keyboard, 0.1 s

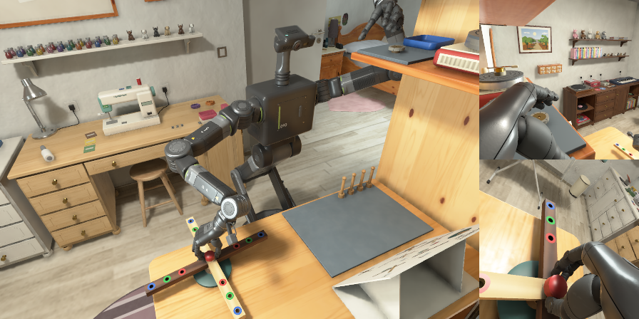R -153 766 583, 0 100 0, -100 0 -7, 27, tips 15 25 125, 24 67 125, 7 66 124, -11 42 56, -22 42 51. L 417 168 952, -58 65 -48, -24 43 87, 96, tips 15 12 123, 21 -106 124, 4 -106 125, -13 -107 122, -28 -104 102. Base. Camera 848, -4 55 83, 100 7 0

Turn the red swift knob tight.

R> thumb -1 -3 0 index 0 2 0 middle 0 2 0
